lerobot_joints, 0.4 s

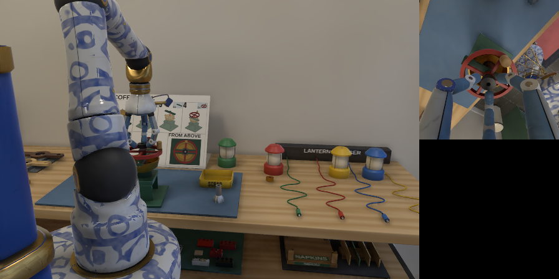R joints -60 20 -37 104 15 62 170, 423 225 191, -1 0 -100, -89 -46 1, 34, tips 0 -26 146, 22 12 146, -22 13 146. Torso joints 435. Base. Camera -398 -445 503, 85 45 -28, 47 -88 0
{"j1.pos": -59.8, "j2.pos": 19.7, "j3.pos": -37.1, "j4.pos": 103.5, "j5.pos": 14.7, "j6.pos": 61.9, "j7.pos": 169.7, "grip.pos": 24, "thumb_x.pos": 0.0, "thumb_y.pos": -25.5, "thumb_z.pos": 146.4, "index_x.pos": 21.5, "index_y.pos": 12.5, "index_z.pos": 146.4, "middle_x.pos": -21.7, "middle_y.pos": 12.5, "middle_z.pos": 146.3, "t1.pos": 435.0, "forward.pos": 0.0, "left.pos": 0.0, "turn_left.pos": 0.0}

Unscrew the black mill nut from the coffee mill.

{"j1.pos": -66.7, "j2.pos": 22.2, "j3.pos": -46.1, "j4.pos": 104.1, "j5.pos": 19.0, "j6.pos": 61.8, "j7.pos": 169.4, "grip.pos": 24, "thumb_x.pos": 0.0, "thumb_y.pos": -25.5, "thumb_z.pos": 146.4, "index_x.pos": 21.2, "index_y.pos": 12.3, "index_z.pos": 146.2, "middle_x.pos": -21.8, "middle_y.pos": 12.5, "middle_z.pos": 146.2, "t1.pos": 434.2, "forward.pos": 0.0, "left.pos": 0.0, "turn_left.pos": 0.0}
